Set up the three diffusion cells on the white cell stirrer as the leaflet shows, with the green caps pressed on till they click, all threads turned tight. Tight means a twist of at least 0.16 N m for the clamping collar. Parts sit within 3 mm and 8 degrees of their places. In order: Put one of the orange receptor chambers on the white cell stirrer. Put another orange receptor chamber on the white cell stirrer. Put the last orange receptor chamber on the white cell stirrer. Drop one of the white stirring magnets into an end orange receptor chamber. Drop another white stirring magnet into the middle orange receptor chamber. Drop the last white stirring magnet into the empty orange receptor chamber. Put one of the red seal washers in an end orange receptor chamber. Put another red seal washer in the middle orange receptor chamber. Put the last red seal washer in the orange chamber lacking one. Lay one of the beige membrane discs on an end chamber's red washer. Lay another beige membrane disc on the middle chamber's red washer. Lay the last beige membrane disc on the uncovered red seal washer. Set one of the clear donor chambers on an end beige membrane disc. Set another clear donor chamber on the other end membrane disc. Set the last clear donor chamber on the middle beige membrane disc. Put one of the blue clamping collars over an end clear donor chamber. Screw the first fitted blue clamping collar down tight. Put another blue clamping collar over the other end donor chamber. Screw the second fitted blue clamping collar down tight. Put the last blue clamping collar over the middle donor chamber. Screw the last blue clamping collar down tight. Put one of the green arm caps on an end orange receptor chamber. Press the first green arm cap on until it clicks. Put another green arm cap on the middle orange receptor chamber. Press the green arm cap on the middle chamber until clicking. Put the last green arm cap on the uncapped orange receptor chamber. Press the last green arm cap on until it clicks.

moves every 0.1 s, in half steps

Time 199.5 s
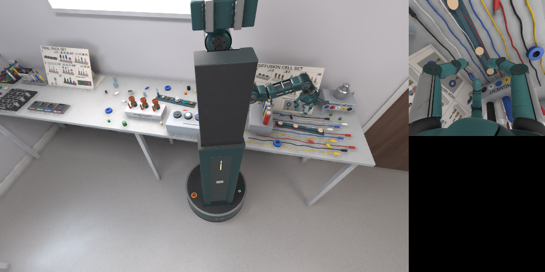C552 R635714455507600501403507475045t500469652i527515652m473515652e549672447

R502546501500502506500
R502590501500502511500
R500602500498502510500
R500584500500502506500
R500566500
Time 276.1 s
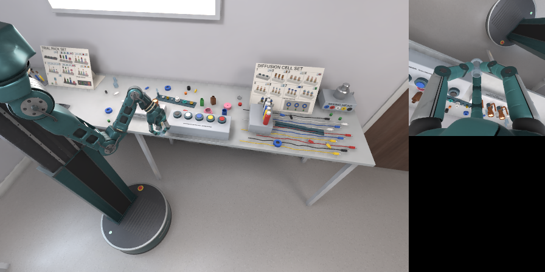C552 R430699409500600499403500525016t500484652i513508652m485509652e378680375

Ri491492495m509492495 B469501482
R502500502i491492495m509492495 B473501485
Ri491492495m509492495 B478501488
Ri491492495m509492495 B484501492
Ri491492494m509492495 B489501495
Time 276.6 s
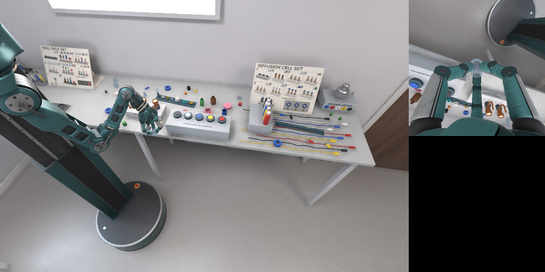C552 R422699410500600499405500530016t500484652i513508652m485509652e367680379

Ri491492494m509492495 B494501497
Ri491492495m509492495
Ri491493495m509492495
Ri491493495m509492495
Ri491492495m509492495
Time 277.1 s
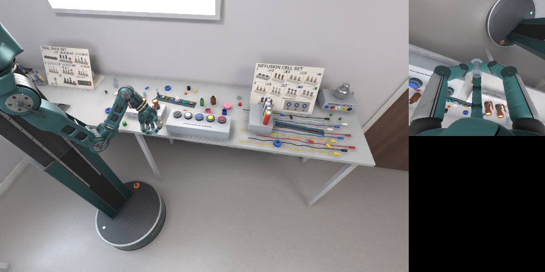C552 R422700410499600500405499530016t500484652i513508652m485509652e365680379

Ri491492495m508492495
R498500500i491492495m508492495
Ri491492495m509492495
Ri491492495m509492495
Ri491492495m508492496
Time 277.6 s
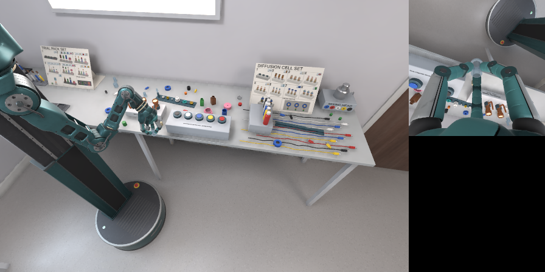C552 R421700410499600500405500531016t500484652i513508652m485509652e365680379

Ri491492495m508492496
R499500504i491492495m509492495 B500500500
R494498527500492500500i491492495m509492495
R489496555500484500500i491492495m509492495
R485494580500478500500i491492495m509492495
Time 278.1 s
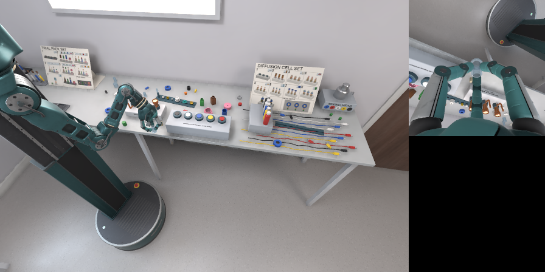C552 R420699417499600499403500524016t500484652i513508653m484509652e366679381

R483492594500476500500i491492495m509492495
R481492603502476500500i491492495m509492495
R479492607502476500500i491492495m509492495
R478492609502476500500i491492495m509492495
R478492609502478500500i491492495m509492495
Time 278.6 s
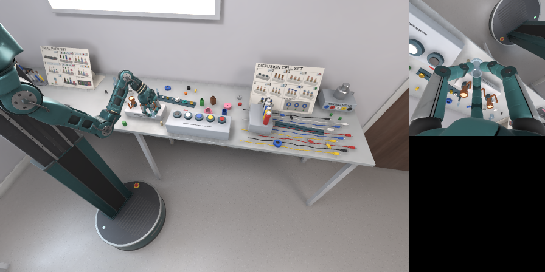C552 R415697444500600499400500502016t500484652i513508653m484509652e368674395

R478492609502480500500i491492495m509492495
R478492611500480500500i491492495m509492495
R478492609500482500500i491492495m509492495
R480492609502484500500i491492495m509492495
R479492607504486499500i491492495m509492495
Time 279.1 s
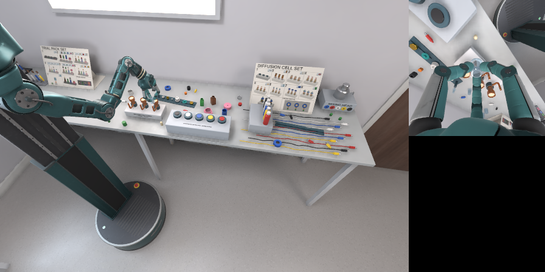C552 R409695473500600499401500486016t500484652i513508653m484509652e369664413

R479494603502486500500i491492495m509492495
R481504590502488500500i491492495m509492495
R486512575502492500500i491492495m509492495
R492524550502496500500i491492495m509492495
R494528527502498500500i491492495m509492495
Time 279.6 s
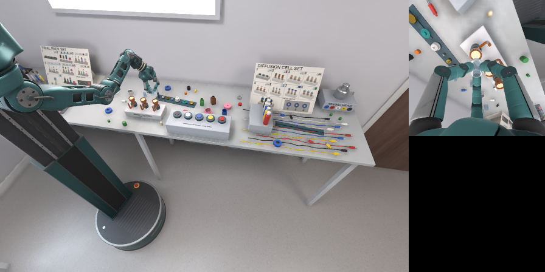C552 R406698492500600499402500478016t500484652i513508653m484509652e368651426

R498522511i491492495m509492495
Ri491492495m509492495
Ri491492495m509492495
Ri491492495m509492495
R500504498i491492495m509492495
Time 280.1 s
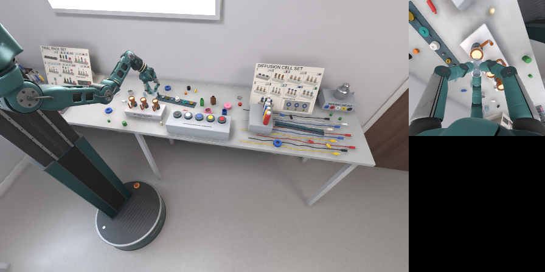C552 R405700493500600500402500478016t500484652i513508653m484509652e368651427

R502518498500498500500i491492495m509492495
R501534496500498498500i491492495m509492495
R501542496i491492495m509492495
R500542498i491492495m509492495
R500534500i491492495m509492495
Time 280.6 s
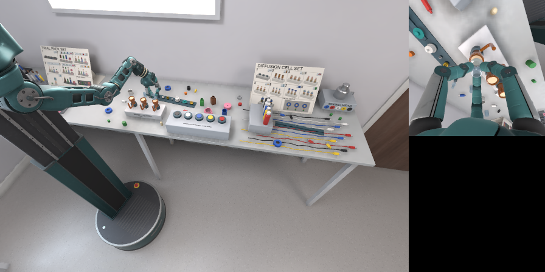C552 R406709492501600500403501477016t500484652i513508653m484509652e368652426

R500524500i491492495m509492495
R500510500i491492495m509492495
Ri491492495m509492495
R500500498i491492495m509492495
Ri491492495m509492495
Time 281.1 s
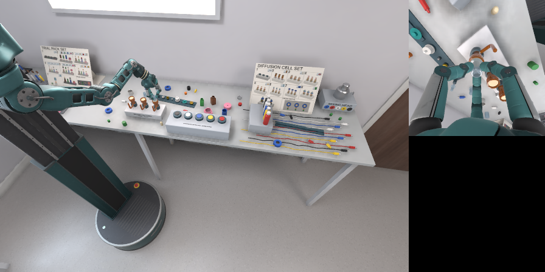C552 R406711492501600500403501477016t500484652i513508653m484509652e368652426

Ri491492495m509492495
R500500502i491492495m509492495
R498502502i491492495m509492495
R498504502i491492495m509492495
R500506500i491492495m509492495
R500504500i491492495m509492495
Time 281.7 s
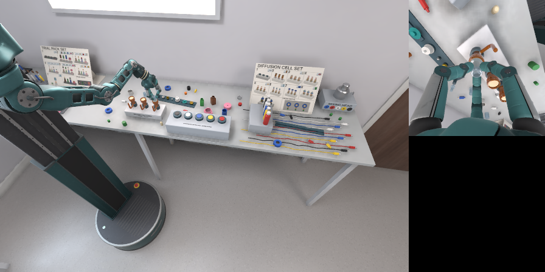C552 R405712493501600500403501477016t500484652i513508653m484509652e368652426

R500506500i491492495m509492495
R500506500i491492495m509492495
Ri491492495m509492495
R500502500i491492495m509492495
Ri491492495m509492495
Ri491492495m509492495
Ri491492495m509492495
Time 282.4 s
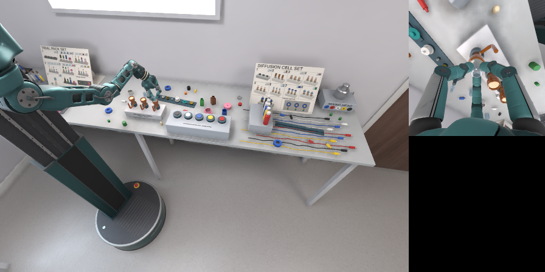C552 R405713493501600500403501477016t500484652i513508653m484509652e368652426

Rt500506497i493494496m507494496
Rt500502499i498498499m502498499
Rt500499500i501500500m499500500
Rt500499500i501501500m499501500
Rt500498500i502501500m498501500
Rt500498500i502501500m498501500
Rt500495500i506503500m495503500
Rt500493500i507504500m495503500
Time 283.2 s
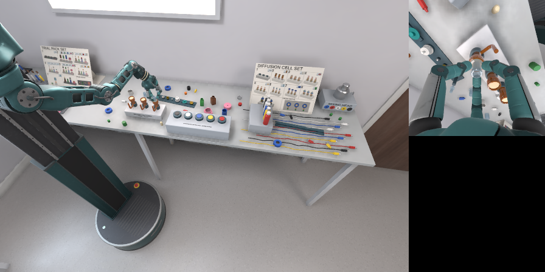C552 R405714493501600500403501477027t500479652i518511653m480512652e368652426

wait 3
Rt500499500
hold
hold
R500474500t500498500i502501499m498501500
R502446498
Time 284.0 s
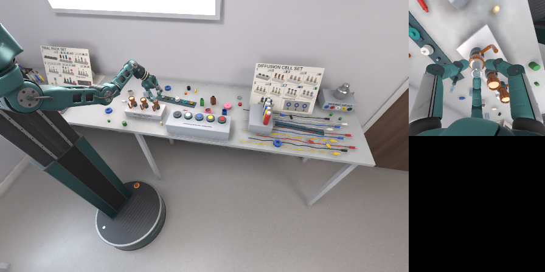C552 R406712493501600500403501477037t500473652i523513653m477513652e368652426

R506424487498502500500i502501500
R515422469498504500500
R527436443500508500500
R537460421500514500500
R545482405498518502500
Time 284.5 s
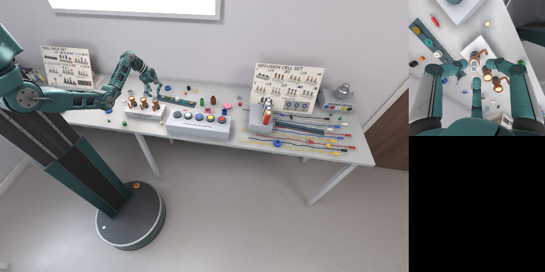C552 R411695482501600500401501483040t500472652i525514653m475514653e370657420

R549494403498518502500
R549500403498518500500
R547500405498520500500
R547500405500520500500
R549500403500522500500
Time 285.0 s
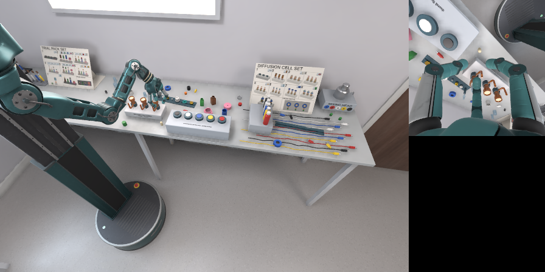C552 R423694457500600500400500500040t500472652i525514653m475514653e374666407

R549500403498522500500
R549500403498524500500
R547502403498524500500
R545508405500524498500
R541528416500522500500
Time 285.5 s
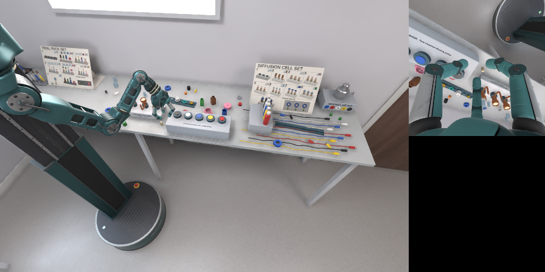C552 R435695432500600500402500521040t500472652i525514653m475514653e378671395

R535552429498520500500
R523570454498512500500
R511578478
R503570495
R500556500
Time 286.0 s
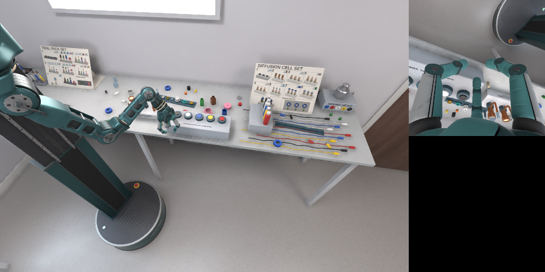C552 R440712422499600499405500530040t500472652i525514653m475514653e376675387

R498530500
hold
R500500500
hold
hold
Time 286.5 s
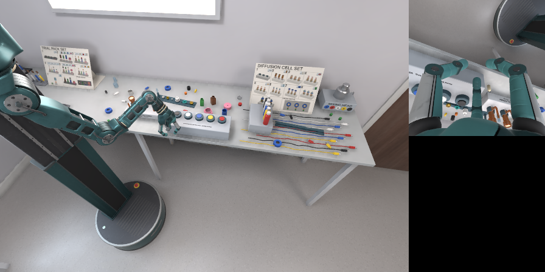C552 R440716422500600499405500530040t500472652i525514653m475514653e375676386

B496500501
B489500503
B481500505
B473500508
B466500510
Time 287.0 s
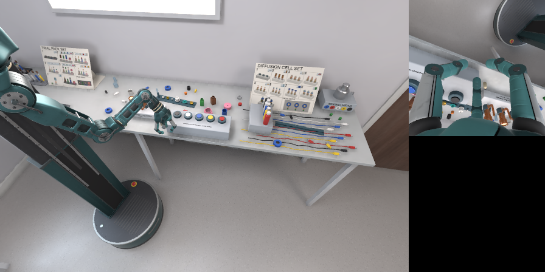C552 R432716427500600500404500529040t500472652i525514653m475514653e369675390

B458499512
B452499514
B446499514
B441499513
B436499515
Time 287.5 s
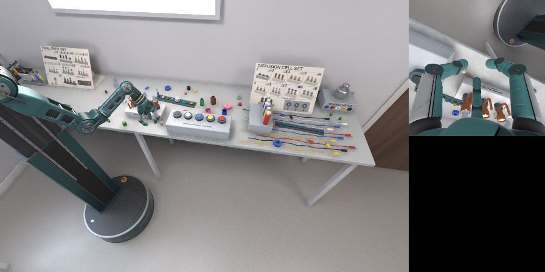C552 R405716444500600499403500524040t500472652i525514653m475514653e345675403

B432499516
B429499517
B426499518
B425499519
B424498519
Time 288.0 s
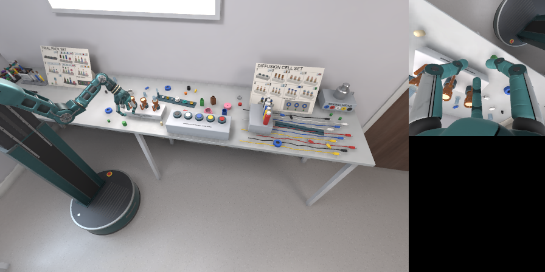C552 R366716465500600499402500518040t500472652i525514653m475514653e310675420

B425498518
B427499517
B428499515
B431499517
B435499516
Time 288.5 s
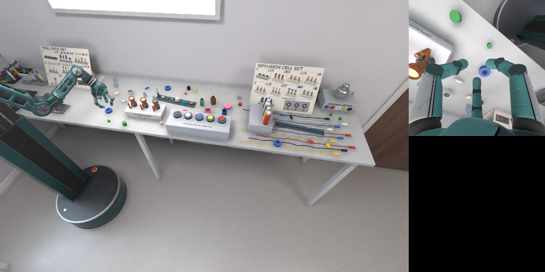C552 R326715483500600499401500512040t500472652i525514653m475514653e272676435

B440499514
B445499513
B451499512
B458499510
B464499508
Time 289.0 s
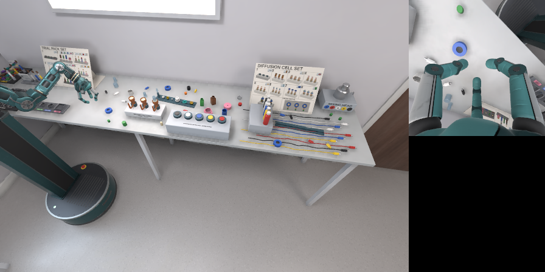C552 R298715494500600499400500507040t500472652i525514653m475514653e245676444

B471500506
B479500503
B488500502
B496500503
B503500507
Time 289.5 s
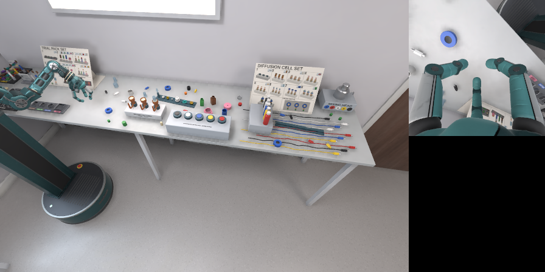C552 R289715497500600499400500506040t500472652i525514653m475514653e235676447

B509500516
B515500527
B521500538
R500500502 B526501547
B531501556
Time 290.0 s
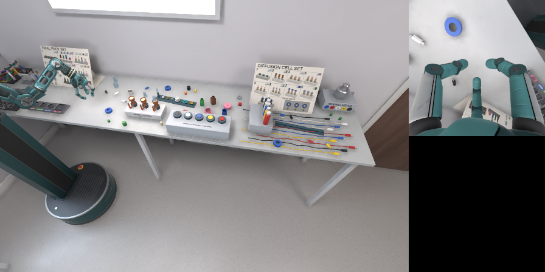C552 R289715506500600499400500494040t500472652i525514653m475514653e241676449

B536502564
B540502570
B543503577
B546503581
R499500502 B548504584
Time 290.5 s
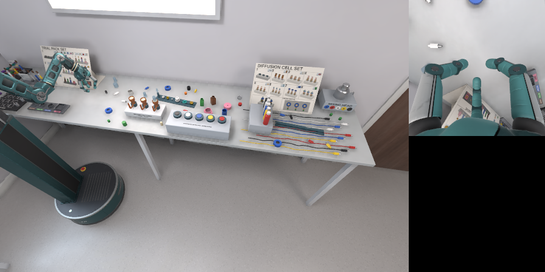C552 R286715526500600499405500468040t500472652i525514653m475514653e253675458

B548504585
B548504586
B548504584
B547504582
R499502502 B545504577
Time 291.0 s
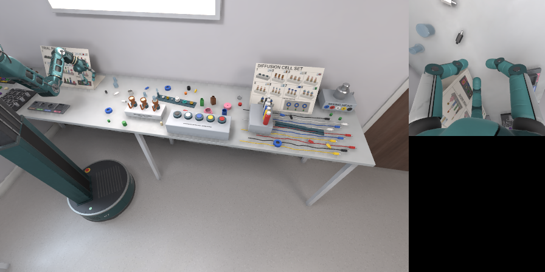C552 R275715546500600500419500441040t500472652i525514653m475514653e264675471

B542503571
B538503565
B534503559
R499498498 B530502551
B524502539
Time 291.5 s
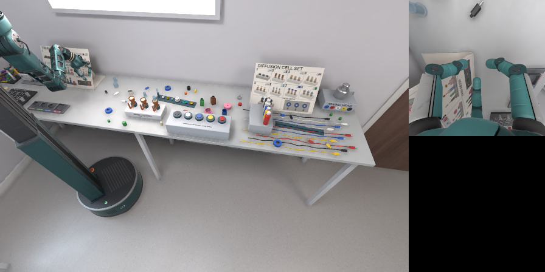C552 R264716559501600500434500425040t500472652i525514653m475514653e270675484

B518501530
B513501521
R501498497 B507501511
hold
hold
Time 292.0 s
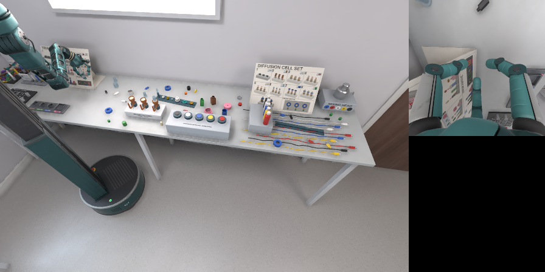C552 R262715562501600500438500422040t500472652i525514653m475514653e272675488

hold
hold
hold
hold
hold
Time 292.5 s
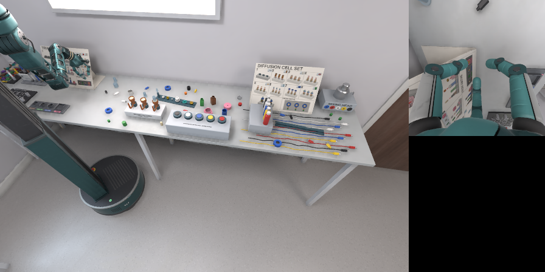C552 R262715562501600500438500422040t500472652i525514653m475514653e271675488

hold
R520500514500496500500
R542502531500492500500
R561504545500488500500
R572508551500486500500
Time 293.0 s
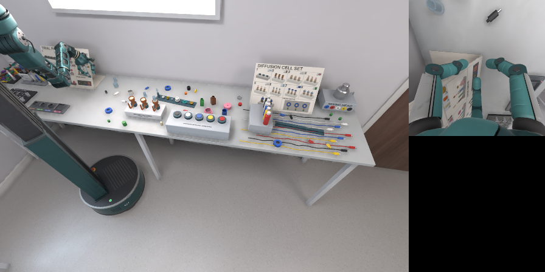C552 R271716568501600499443500418040t500472652i525514653m475514653e274674491

R580506557501484502500
R583506558501482502500
R584506560502480499500
R581512559502480499500
R574528554502478499500
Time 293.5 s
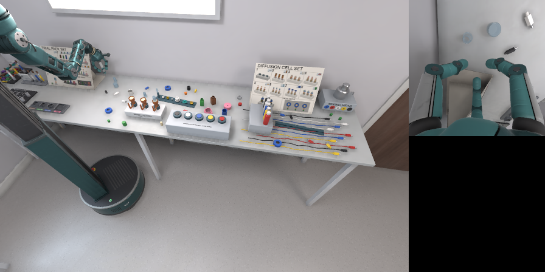C552 R292719583500600499458499409040t500472652i525514653m475514653e283669501

R564546546502478499500
R543558530503480501500
R524560516501484502500
R508554505
R500542500502496499500
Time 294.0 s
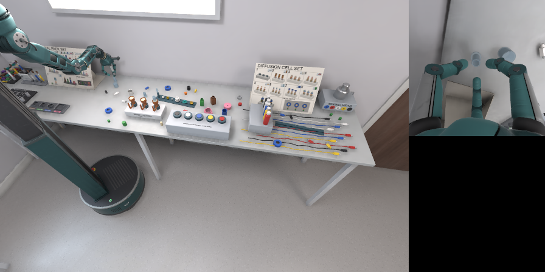C552 R300733589500600499470499405040t500472652i525514653m475514653e289664507

R497524499
hold
hold
hold
R500516500500502500500
R499532503
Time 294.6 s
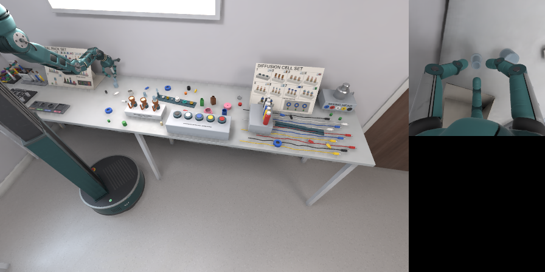C552 R300736589500600500470500404040t500472652i525514653m475514653e288664508

R499534503
R499528503
R500516500
hold
hold
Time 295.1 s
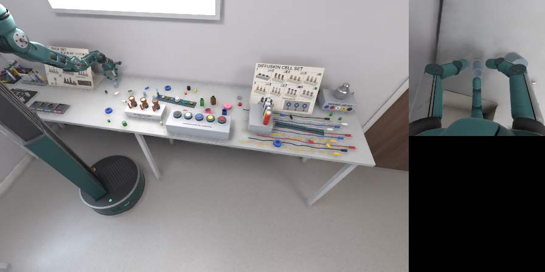C552 R300741589500600500470500405040t500472652i525514653m475514653e289662510

hold
hold
Rt500502500i497498500m503499500
Rt500505500i495497500m505497500
hold
R500500500t500505500i495497500m505497500
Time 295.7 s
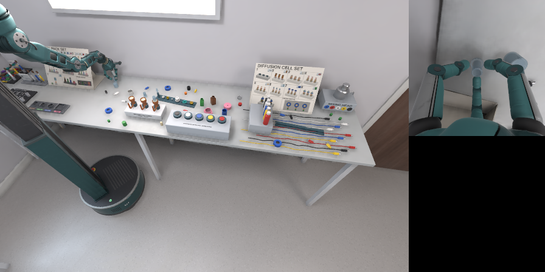C552 R300741589500600500470500405031t500476652i521512653m479512653e289662510

Rt500505500i495497500m505497500
Rt500505500i495497500m505497500
Rt500505500i495497500m505497500
Rt500505500i495497500m505497500
Rt500501500i498499499m502499499
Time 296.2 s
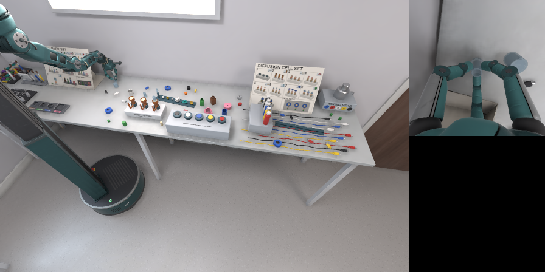C552 R300741589500600500470500405019t500482653i515509654m485509653e289662511

Rt500503498i494497496m506497496
Rt500507496i490494494m510494494
Rt500509496i488493494m512493494
Rm511494494
hold
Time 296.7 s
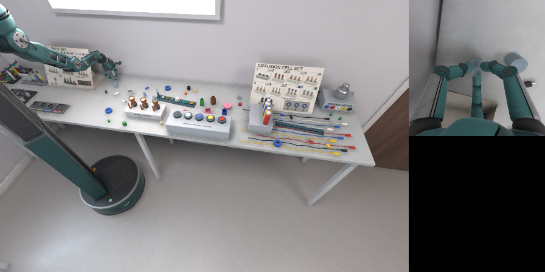C552 R300742589500600500470500405016t500483652i514508652m486508652e289662511

hold
R500472500
R500440500
R500412500
R503400494
